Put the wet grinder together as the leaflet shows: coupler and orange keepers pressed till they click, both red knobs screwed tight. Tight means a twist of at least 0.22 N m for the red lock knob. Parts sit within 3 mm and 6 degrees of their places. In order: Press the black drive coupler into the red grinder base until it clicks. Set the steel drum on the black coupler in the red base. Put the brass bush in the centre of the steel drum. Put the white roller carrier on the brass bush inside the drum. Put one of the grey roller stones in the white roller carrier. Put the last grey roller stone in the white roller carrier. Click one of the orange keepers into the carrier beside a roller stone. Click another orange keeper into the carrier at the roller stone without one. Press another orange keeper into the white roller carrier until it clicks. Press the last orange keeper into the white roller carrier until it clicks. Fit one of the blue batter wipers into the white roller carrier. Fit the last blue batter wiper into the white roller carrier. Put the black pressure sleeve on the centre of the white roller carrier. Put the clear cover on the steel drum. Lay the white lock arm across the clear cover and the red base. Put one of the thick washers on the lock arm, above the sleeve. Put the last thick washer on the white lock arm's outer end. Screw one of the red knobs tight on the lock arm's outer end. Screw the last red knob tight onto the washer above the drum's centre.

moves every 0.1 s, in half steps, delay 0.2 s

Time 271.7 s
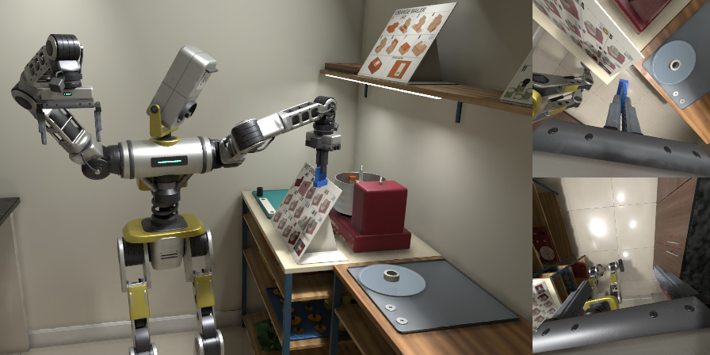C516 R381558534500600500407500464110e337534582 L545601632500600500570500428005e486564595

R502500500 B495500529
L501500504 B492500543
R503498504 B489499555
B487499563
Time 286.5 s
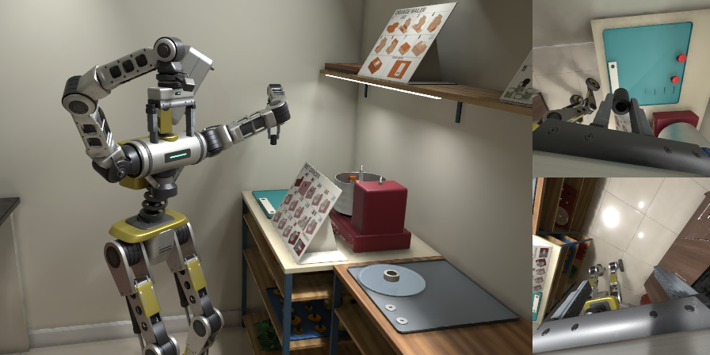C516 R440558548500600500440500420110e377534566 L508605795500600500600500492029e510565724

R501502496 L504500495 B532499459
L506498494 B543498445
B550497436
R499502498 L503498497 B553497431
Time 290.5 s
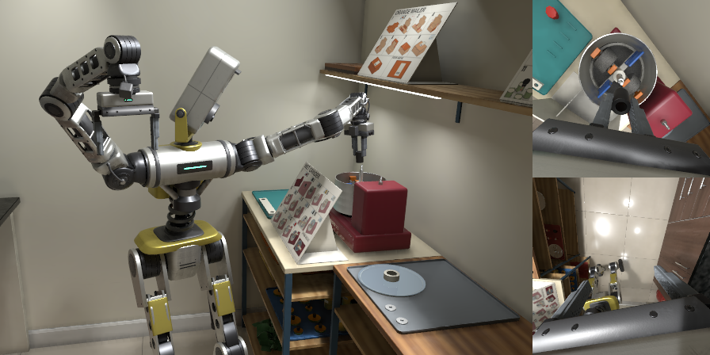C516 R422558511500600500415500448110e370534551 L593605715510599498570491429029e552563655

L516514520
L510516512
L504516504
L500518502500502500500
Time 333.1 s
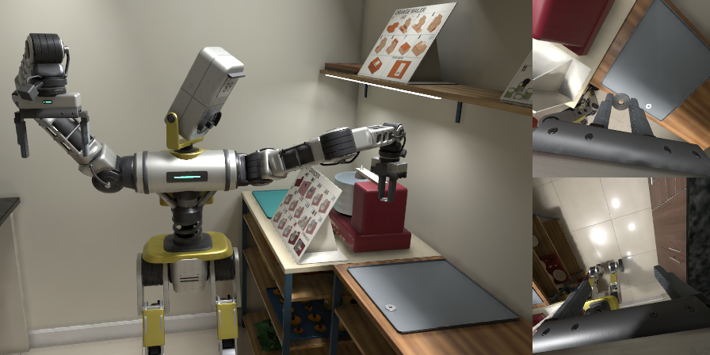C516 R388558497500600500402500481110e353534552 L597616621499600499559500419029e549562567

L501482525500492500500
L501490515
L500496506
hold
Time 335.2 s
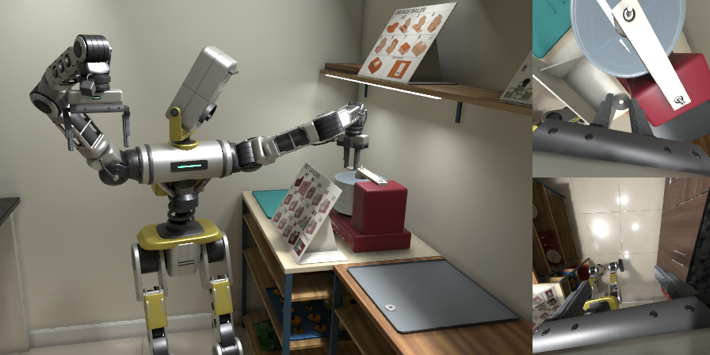C516 R404558518500600500408500460110e358534565 L580612691500600500579500439029e548561626

hold
hold
L511498517500504500500
L522494535500506500500
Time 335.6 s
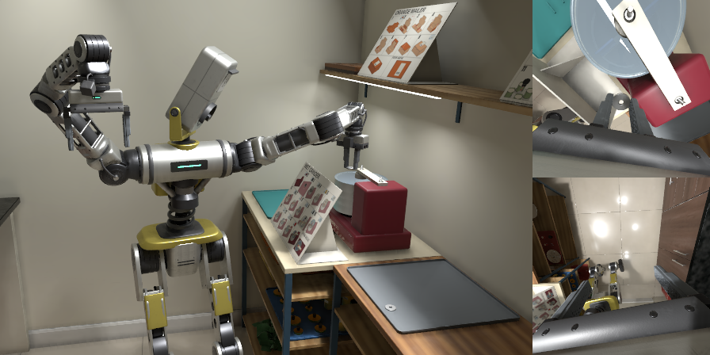C516 R404558518500600500408500460110e358534565 L580612691500600500579500439029e548561626

L533494558500510500500
L541494571500512498500
L543498572500514498500
L538502565502512498500
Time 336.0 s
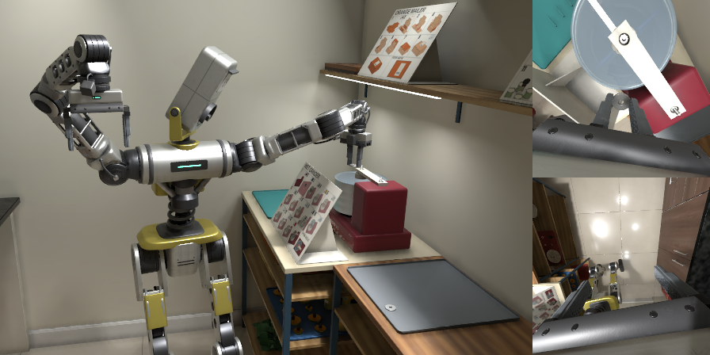C516 R404558518500600500408500460110e358534565 L586611702500600499575500433029e551561639

L530504550502510500500
L522504537502506500500
L514504524500504498500
L508502515
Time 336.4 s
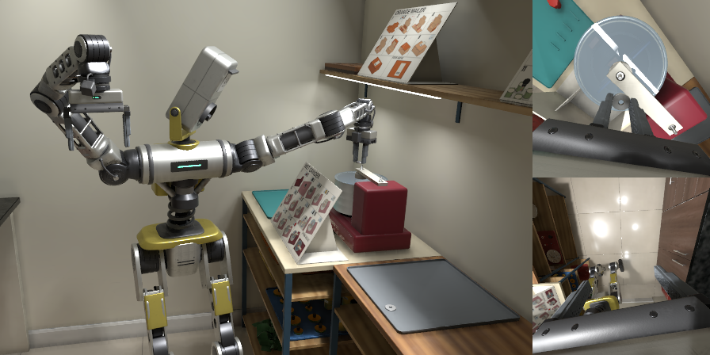C516 R404558518500600500408500460110e358534565 L593611713499600500570500428029e553564653

L505500507500502500500
hold
hold
hold
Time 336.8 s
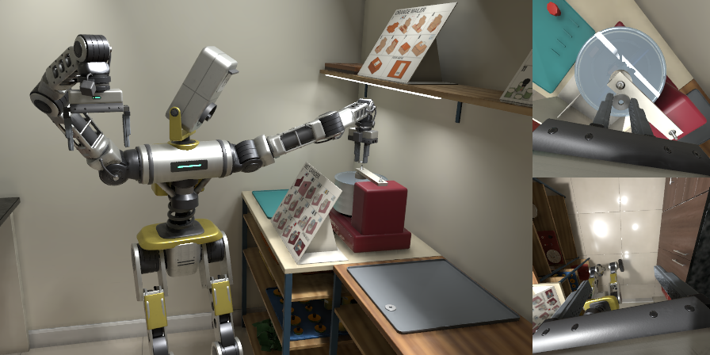C516 R404558518500600500408500460110e358534565 L594612715500600500569500427029e553565656

hold
hold
hold
hold
L502498498
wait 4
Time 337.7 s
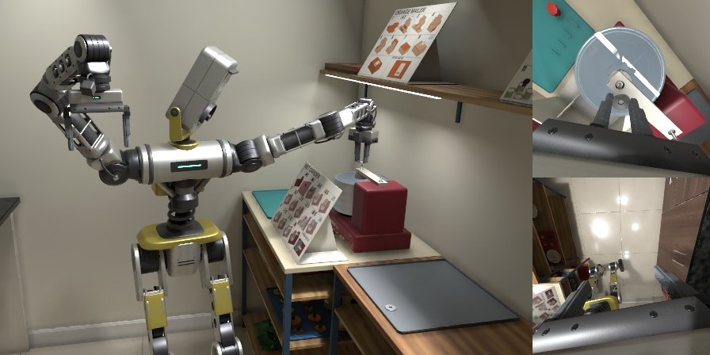C516 R404558518500600500408500460110e358534565 L595611715500600500569500427029e553565656

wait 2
L504506514
L510510525
L510514525
L506514515
L503514508502500498500
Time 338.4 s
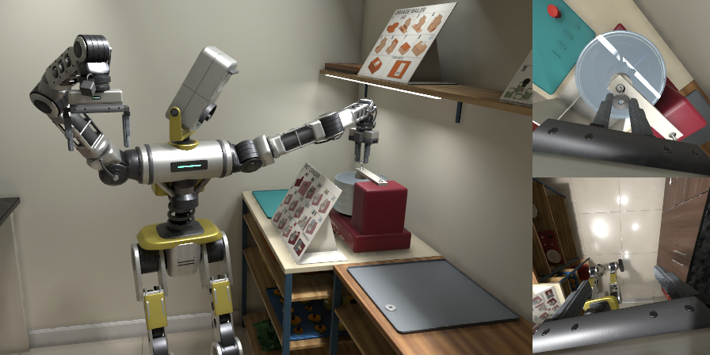C516 R404558518500600500408500460110e358534565 L596613718500600499569500427029e553567661

L502518502
L500520500
L500522500
L500520500
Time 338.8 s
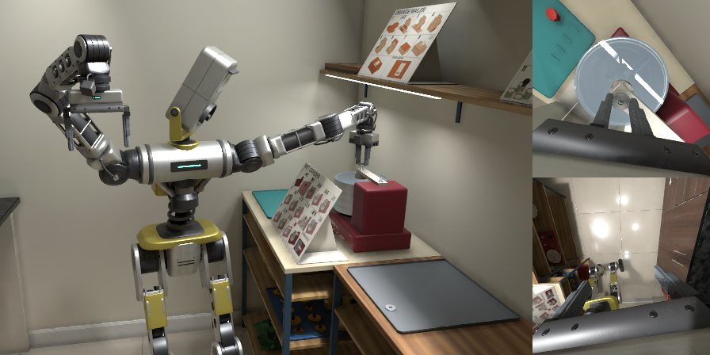C516 R404558518500600500408500460110e358534565 L597616719501600500569499427029e554568661

L500514500
L500508500
hold
hold
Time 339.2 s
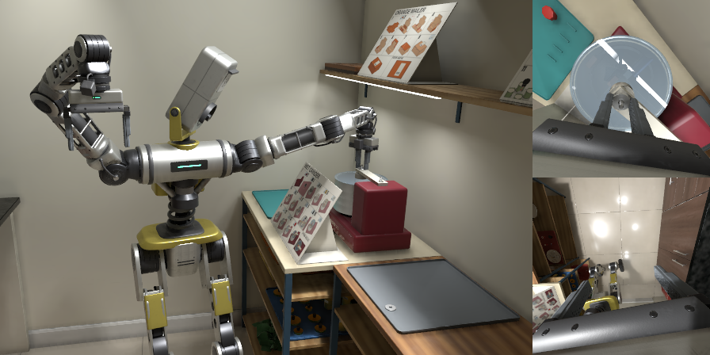C516 R404558518500600500408500460110e358534565 L597620719501600500568500427029e554569661

L500500500500500500500
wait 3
L502502500500500500513
L500502500
L500504500
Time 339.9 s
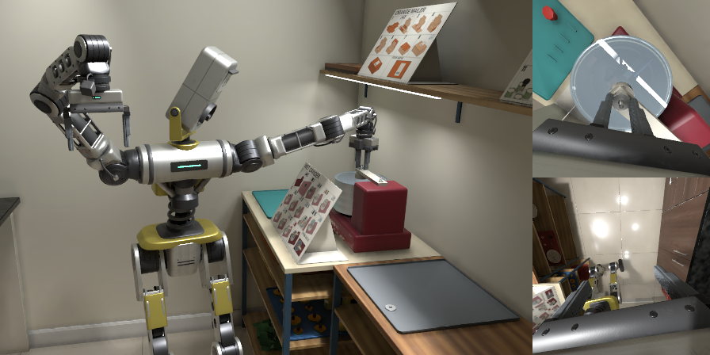C516 R404558518500600500408500460110e358534565 L597620719501600500568500427029e554569660

hold
L500504500
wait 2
L500484500
L499464496
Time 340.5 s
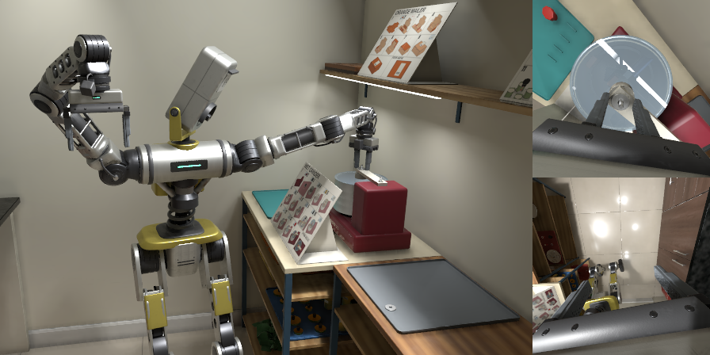C516 R404558518500600500408500460110e358534565 L597620719501600501568500427042e554569660

L499456470500504500500
L501462437500506500500
L501474403500508502500
L500484383498510502500
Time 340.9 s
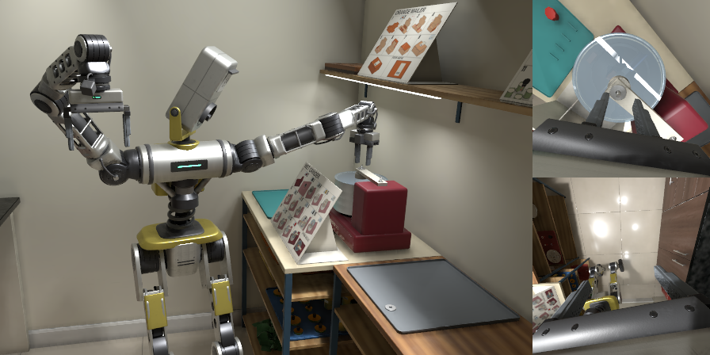C516 R404558519500600500408500460110e358534565 L596612713501600500567500426042e553565655

L499494377498512502500
L498502379498510500500
L498506393500508500500
L499506411500508500500
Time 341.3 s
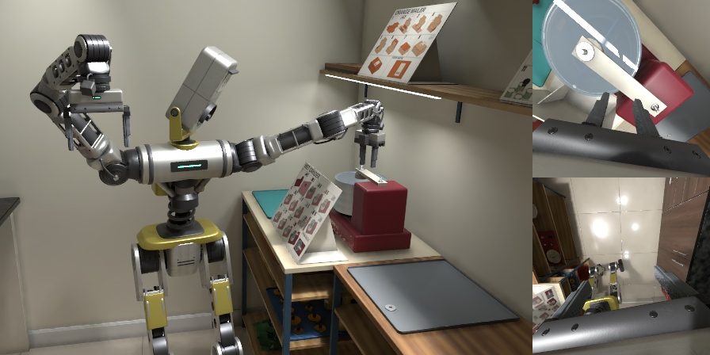C516 R404558518500600500408500460110e358534565 L596610687500600500561500421042e550561632

L500506435498506502500
L501506453498504502500
L499504470
L499502480
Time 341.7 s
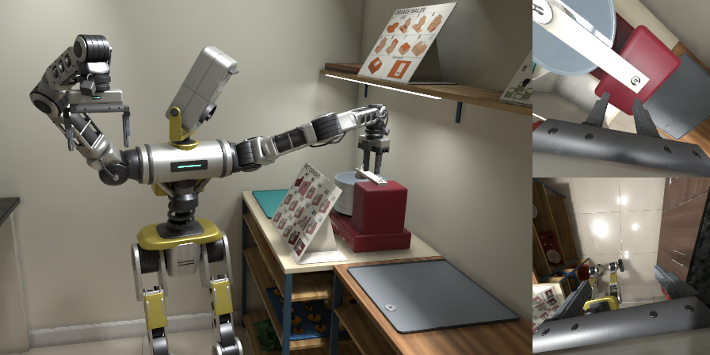C516 R404558518500600500408500460110e358534565 L596612672499600500558500418042e546562621

L501500492
hold
hold
hold
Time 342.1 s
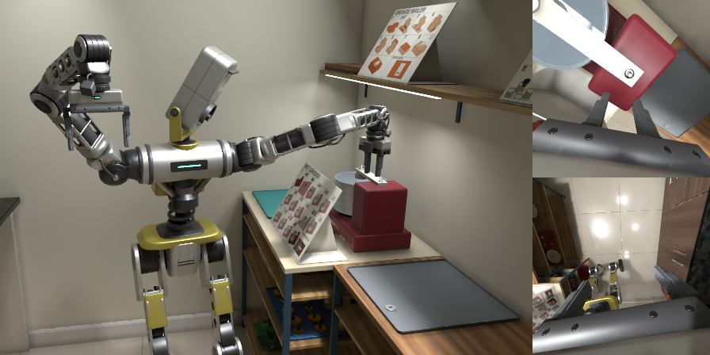C516 R404558518500600500408500460110e358534565 L596612670499600500557500418042e545562619

hold
hold
hold
L498500502
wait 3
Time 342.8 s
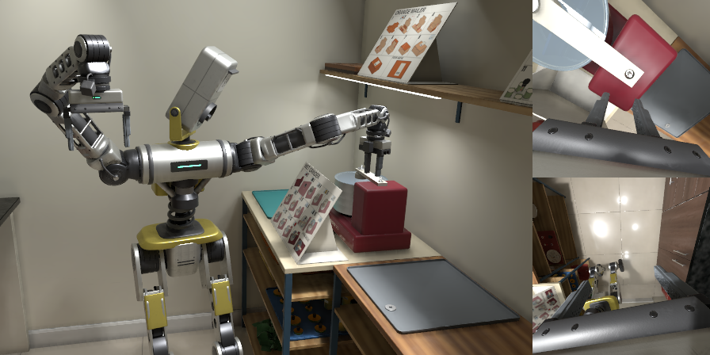C516 R404558518500600500408500460110e358534565 L596612670499600500557500418042e545562619

B503500495
B512500481
L501500496500502500500 B523499463
R499504494 B531499452
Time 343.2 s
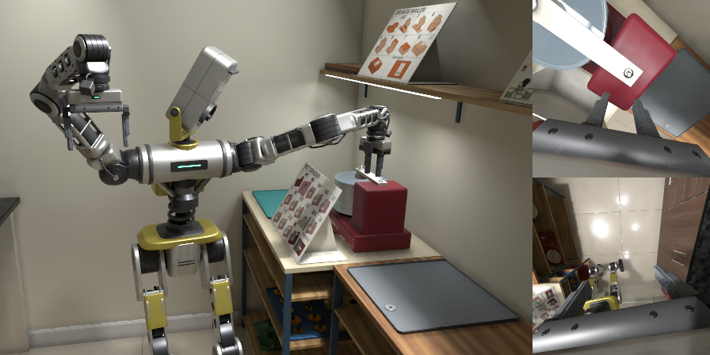C516 R402558518500600500407500462110e357534565 L597612665499600499556500417042e546562615

L500500492 B530499453
B522499465
B510499484
R502496506 L499500509
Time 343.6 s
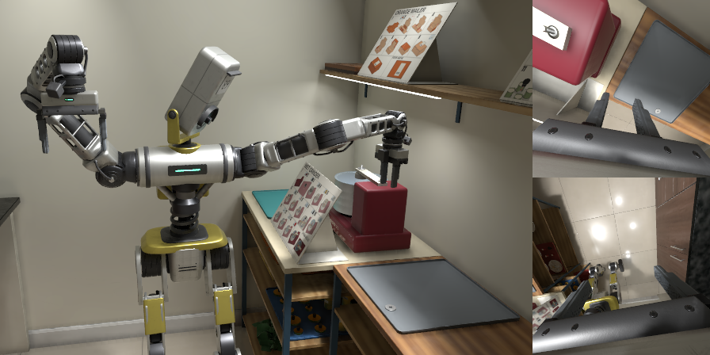C516 R390559510500600500403500475110e352534564 L604612630499600500544500410042e546562589

hold
hold
hold
hold
